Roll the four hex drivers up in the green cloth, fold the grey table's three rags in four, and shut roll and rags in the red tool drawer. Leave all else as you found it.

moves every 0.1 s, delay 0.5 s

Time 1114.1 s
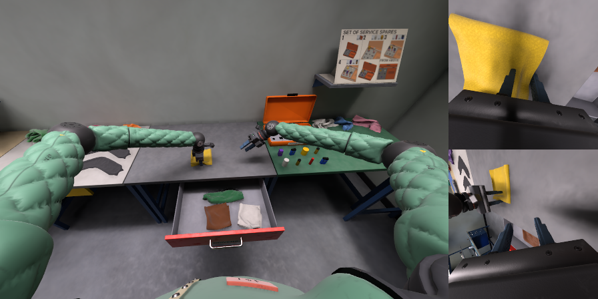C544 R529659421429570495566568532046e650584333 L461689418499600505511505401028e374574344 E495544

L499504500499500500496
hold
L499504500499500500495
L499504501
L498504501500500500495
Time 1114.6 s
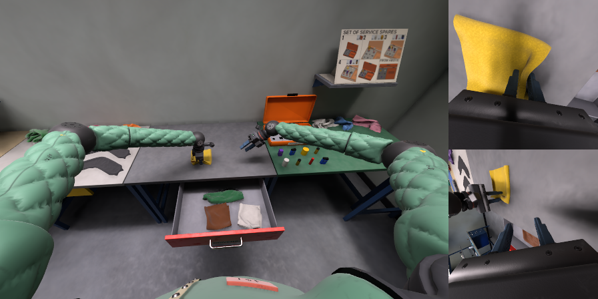C544 R529659421429570495566568532046e650584333 L461688419499600505511505401018e374575344 E495544

hold
L498504500
L499504501
L499504501499500500495
L499504501
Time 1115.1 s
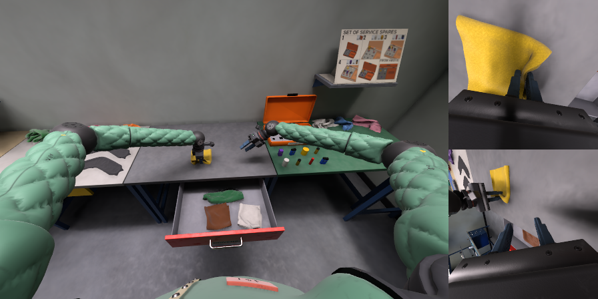C544 R529659421429570495566568532046e650584333 L461688420499600505511505401011e375575345 E495544

L498504500500500500500
L498504500
hold
hold
hold
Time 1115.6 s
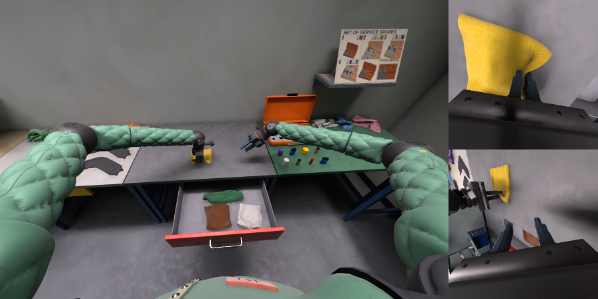C544 R529659421429570495566568532046e650584333 L461688421500600504511504401007e375575345 E495544

hold
L499503498
L499501498
L499496499499500500500
L499491499498500500500
L499485499498500500500
L499482498e505494504
L499480499499500500500e505493504
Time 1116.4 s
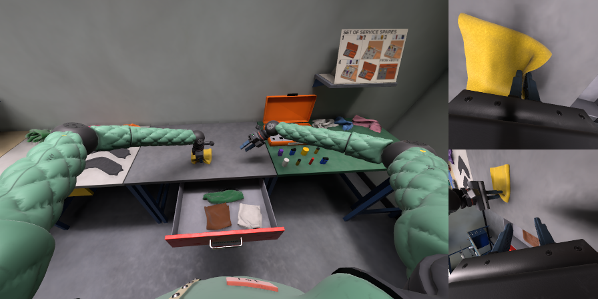C544 R529659421429570495566568532046e650584333 L461688422500600505511505401006e375575345 E495544

L499482499498500500500e506496504
L499484500e505497503
L499486500
L499489500
L499493499499500500500
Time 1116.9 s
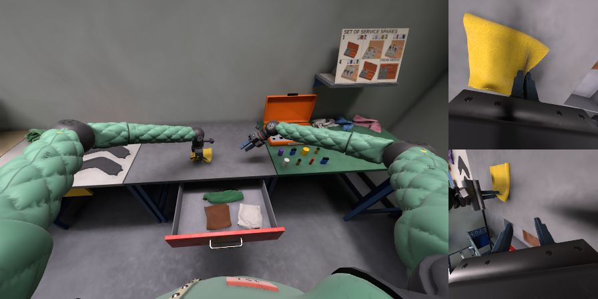C544 R530659420429570495566568532046e650584332 L461682421500600502511502401004e374571344 E495544

hold
hold
hold
hold
hold
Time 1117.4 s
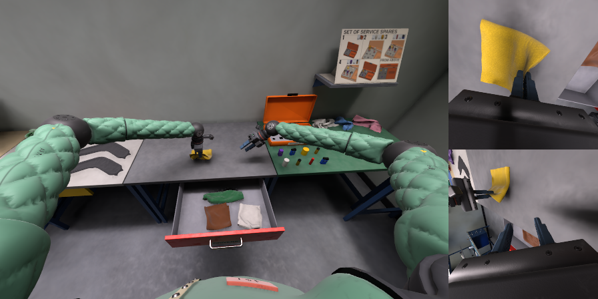C544 R530659420429570495566568532046e650584332 L460676422500600500511500401004e373568345 E495544

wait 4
L499496499
L499494499
L500489499
L500485498500499500500
L499480499
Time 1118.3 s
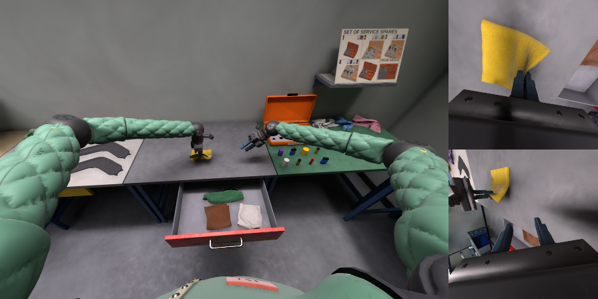C544 R530659420429570495566568532046e650584332 L461676422500600500511500401004e373568345 E495544

L499476498500499500500
L499475498500499500500
L499476497500498500500e502492502
L499475496500496500500e500490501
L498474493500494500500e500491501
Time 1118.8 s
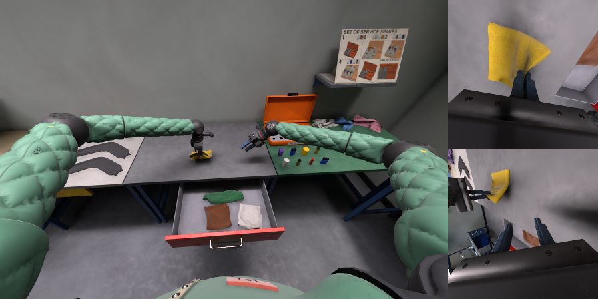C544 R530659420429570495566568532046e650584332 L461671421500600500512500401004e372565344 E495544

L497474486500491500500e495491498
L497474481500488499500
L497480477500487499500
L496486476500487500500
L495492475500486500500
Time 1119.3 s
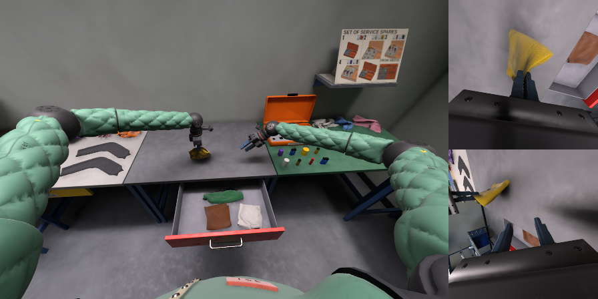C544 R530659420429570495566568532046e650584332 L460659420499600500517500402004e369559343 E495544

L495496475500486500500
L495498474499486500500e492502494
L495498473499486500500e492500494
L493498472500485500500e491501493
L493499471500486500500e490504492
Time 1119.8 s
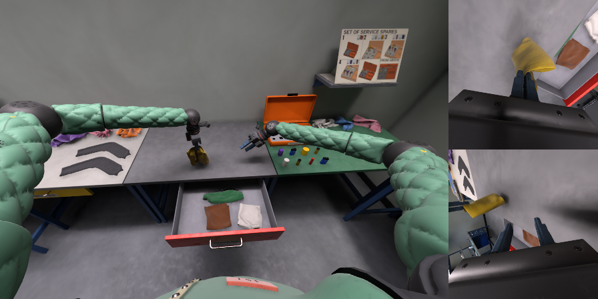C544 R530659421429570495566568532046e651584332 L459650410500600501539501408004e361554339 E495544

L493499471500486500500e489504491
L493498471500486500500e491504492
L493499469499486500500e488504490
L493499470499486500500e490505491
L493499470500485500500e489504490
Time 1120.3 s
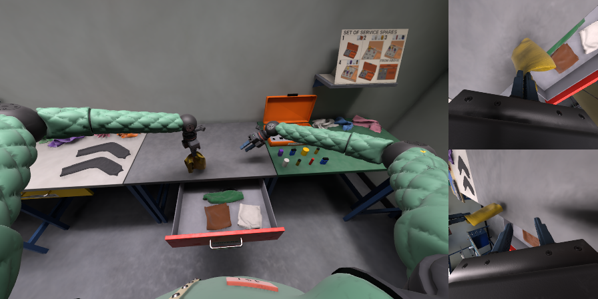C544 R530659421429570495566568532046e650584332 L456650396500600500561500421004e354553333 E495544

L492498471500486500500e488503489
L492499470500486500500e489506489
L492500470500486500500e489505489
L493503469500485500500e489505489
L492506468499486500500
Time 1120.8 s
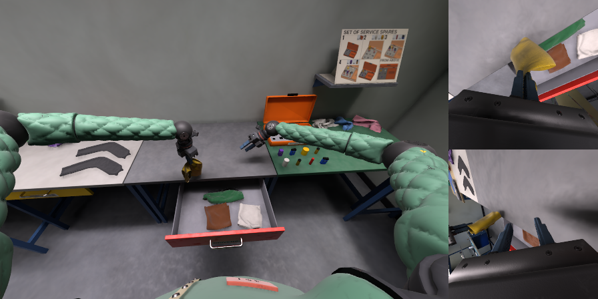C544 R530659421429570495566568532046e651584332 L453650382500600500579500439004e346554327 E495544

L492509466499486500500
L492513466500486500500
L492515468500486500500
L492517470500486500500
L493517473500486500500e495514491
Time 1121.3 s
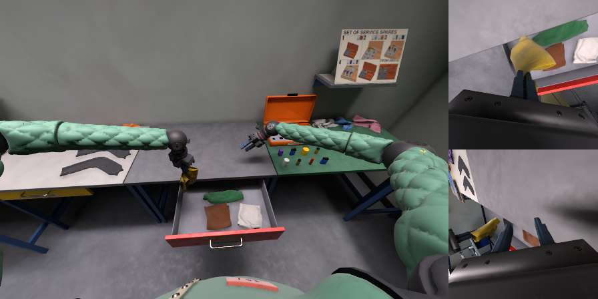C544 R530659421429570495566568532046e651584333 L450651367500600500592500461004e339556320 E495544

L494518476500486500500e495513492
L495518481500489500500e496512494
L496520484500492500500e499514496
L497521486500494500500e501514498
L496523487500495500500e500514497
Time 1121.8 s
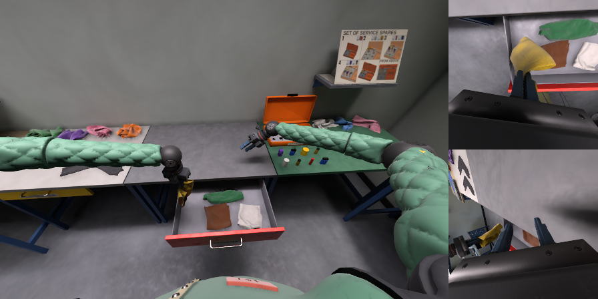C544 R530659421429570495566568532046e651585333 L446660351499600500599501485004e334562312 E495544

L496526488500495499500e503516498
L497527490500496499500
L498525493500496500500
L498519496500497500500
L499512497500498500500
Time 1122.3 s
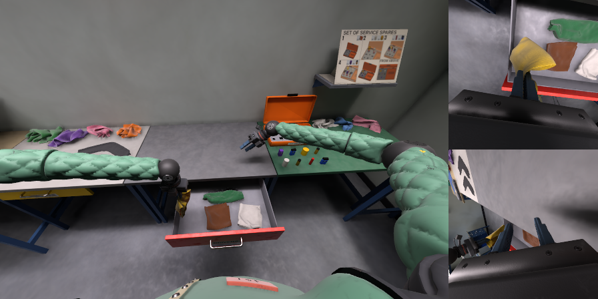C544 R530659421429570495566568532046e651584333 L444670344499600500600501500004e332569309 E495544

L500507498
L500503499501499500500
hold
hold
hold
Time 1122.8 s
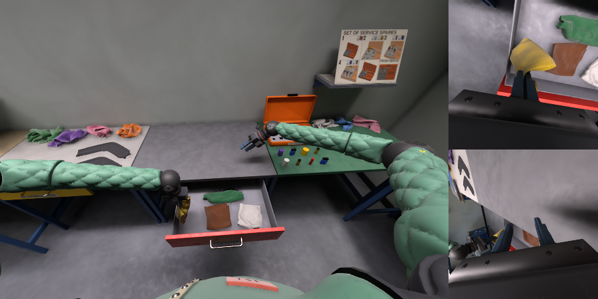C544 R530659421429570495566568532046e651584333 L443682341500600499600500506004e333575308 E495544

hold
L500499499
L501499499
hold
hold
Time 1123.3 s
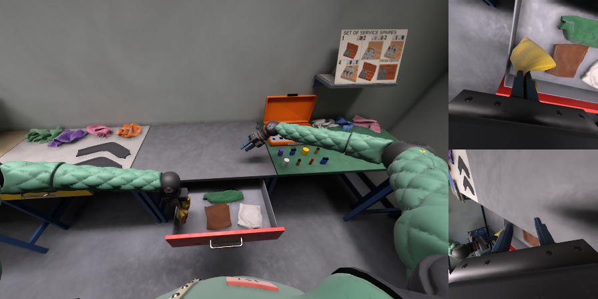C544 R530659421429570495566568532046e651584333 L443683341500600500600500507004e333576307 E495544

hold
hold
hold
hold
hold
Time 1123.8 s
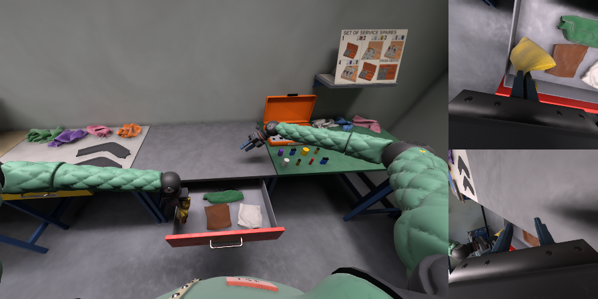C544 R530659421429570495566568532046e651584333 L443683341500600500600500507004e333576308 E495544

hold
hold
hold
hold
hold
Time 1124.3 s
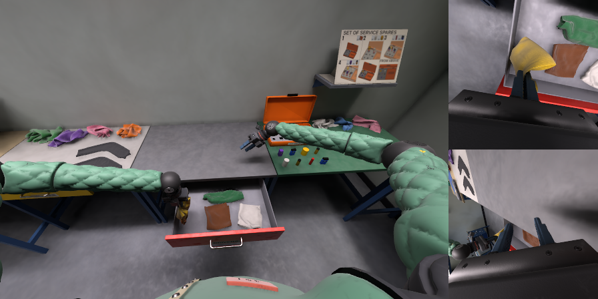C544 R530659421429570495566568532046e651584333 L443683341500600500600500507004e333576308 E495544

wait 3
L499501499
L497504499
L493508499
L491512499
L490515499e501505499
L491516499e502504501
L493516500500500501500
L496516499
L498514499500500502500
L499513499500500503500
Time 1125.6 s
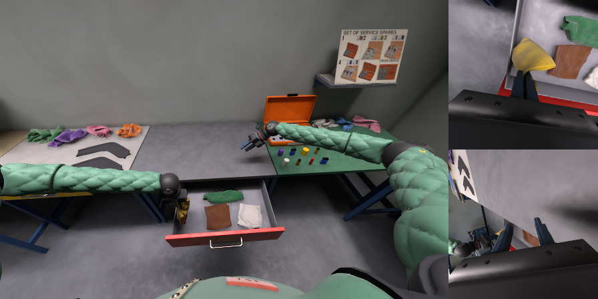C544 R530659421429570495566568532046e651584333 L440687341500600500600500507004e332578306 E495544

L500512499500500504500
L501511499500500505500
L505510499500500505500
L509508500500500505500
L512508500500500505500e521508521
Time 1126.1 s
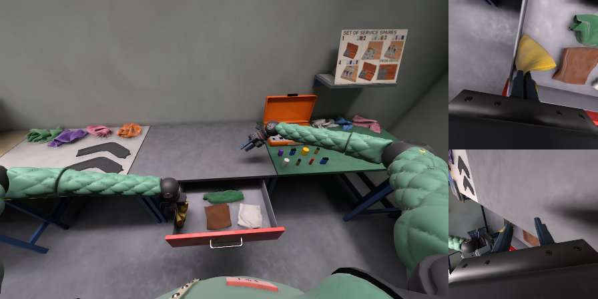C544 R530659421429570495566568532046e651584333 L438696341498600500600502507004e334581307 E495544

L514508500500500505500
L513508500500500504500
L511509499500500504500
L509508500500500504500
L509509499500500504500
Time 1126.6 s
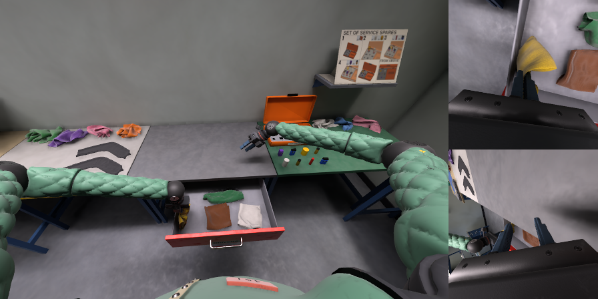C544 R530659421429570495566568532046e651584333 L440702341489599499599511507004e341586314 E495544

L510509499500500503500
L510510499500500503500
L509509500500500503500
L507507500500500503500
L505505499500500502500
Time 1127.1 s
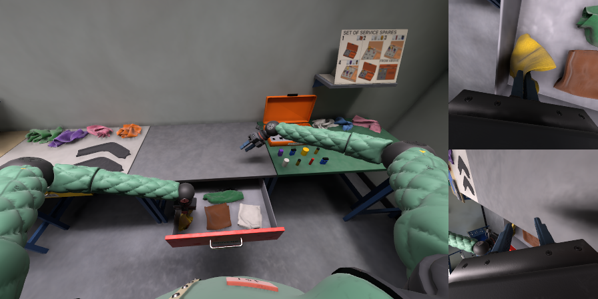C544 R530659421429570495566568532046e650585333 L446707342482598499598518507004e350591321 E495544

L502503499
L500501499500500501500
Le505498506
hold
hold
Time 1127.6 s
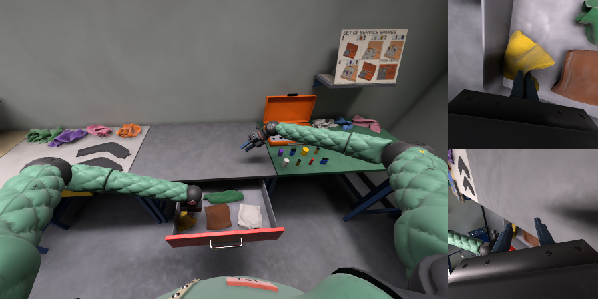C544 R530659421429570495566568532046e650584333 L451712342477597499597523507004e356595325 E495544

hold
hold
L501500499
L503502500
L506505500
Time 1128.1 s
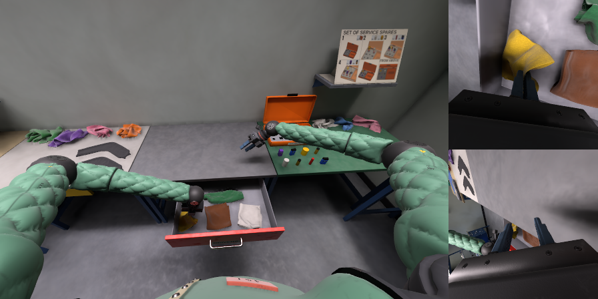C544 R530659421429570495566568532046e650584333 L451712342476597499597525507004e358595326 E495544

L508508500
L509510499
L509510499
L508510499
L508510500500500499500
L507510500500500498500
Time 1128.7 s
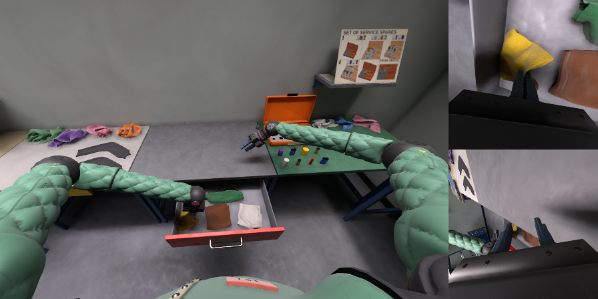C544 R530659421429570495566568532046e650584333 L454714342475597498597525507004e360597327 E495544

L508511500
L507512499500500498500
L507512499501500498500e509508502
L506512500501500496500e506507500
L507512500501500495500
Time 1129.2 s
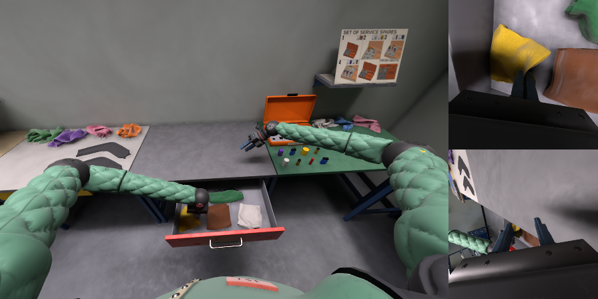C544 R530659421429570495566568532046e650584333 L458720342476597498597524507004e364601328 E495544

L504509499500500496500
L502505499500500497500
hold
L500500499
hold
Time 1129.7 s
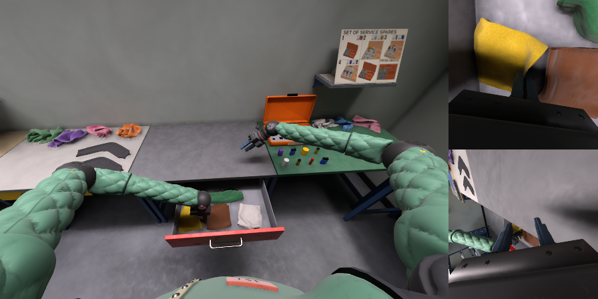C544 R529659421429570495566568532046e650584333 L462727342481598499598519507004e367606327 E495544

hold
hold
hold
hold
L501498499500500499508
L502498500500500498520
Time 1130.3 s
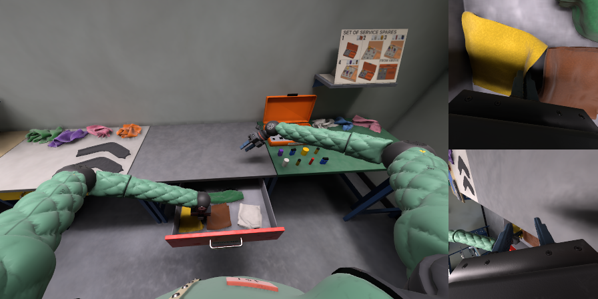C544 R530659421429570495566568532046e650584333 L463729342484599499598516507004e366607326 E495544

L504498500500500497500
L505498500501500497527
L506497499501500497500
L506496499500500497506
L505495499500500498500
L504494499500500498504
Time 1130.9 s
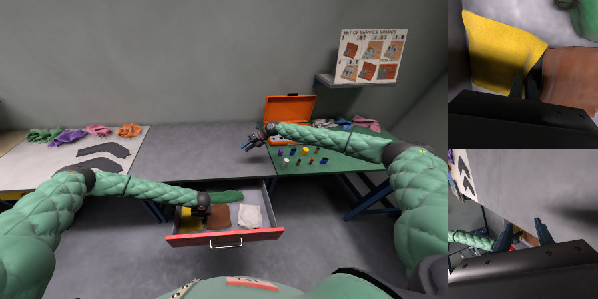C544 R530659421429570495566568532046e650584333 L464728343486599499599514507024e366607326 E495544

L504492499500500497500
L503489500500500497504
L503486499501500496500e496493501
L502483499501500496500
L501481499500500495500
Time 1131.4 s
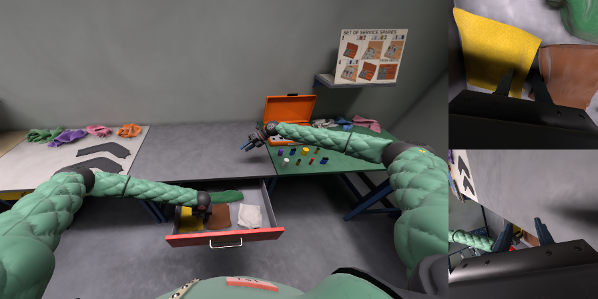C544 R530659421429570495566568532046e650584333 L467727343490600499599510507044e365607325 E495544

L499480500500500495500
L498481499
L498483499500500499503
L498489499
hold
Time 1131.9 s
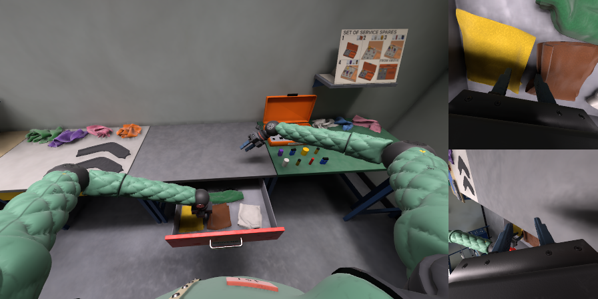C544 R530659421429570495566568532046e650584333 L468720343497600500600503507048e361603324 E495544

hold
hold
hold
hold
L499493499500501500500
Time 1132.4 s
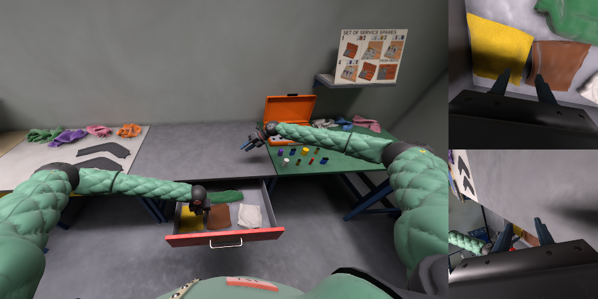C544 R530659421429570495566568532046e650584333 L468714343500600500600500507051e358600323 E495544

L499486499500502500497e500491505
L499474498501504500500e497484506
L499464497500506500497e494479506
L499458497500507500500e493476506
L499457497500508500500e494475506
L499465496502510501500e497479506
L499473496503513502500e500482507
L499480494504514502500e502486507
